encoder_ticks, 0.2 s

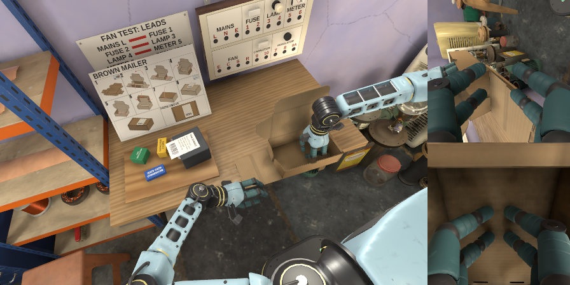R joints 81 39 -102 107 -103 76 79, 420 -117 798, 1 -1 -100, -99 14 -1, 11, tips 18 -13 131, 19 14 131, -19 14 131, -19 -13 131. L joints 62 73 -96 110 -39 48 80, 352 143 824, -12 -85 -52, 7 51 -86, 29, tips 19 23 131, 19 -23 131, -19 -23 131, -19 23 131. Torso joints 652. Base. Camera 110 311 1559, 56 -13 -82, -40 -91 -12
2968,2487,892,3270,880,2913,2947,11,18,-13,131,19,14,131,-19,14,131,-19,-13,131,2750,2875,959,3295,1602,2593,2954,29,19,23,131,19,-23,131,-19,-23,131,-19,23,131,652,0,0,2048

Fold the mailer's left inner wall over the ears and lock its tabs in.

2959,2485,888,3260,876,2904,2945,15,18,-15,131,19,15,132,-19,15,132,-19,-16,132,2694,2801,970,3177,1668,2613,2855,29,19,22,131,19,-22,131,-19,-24,131,-19,23,131,651,0,0,2048
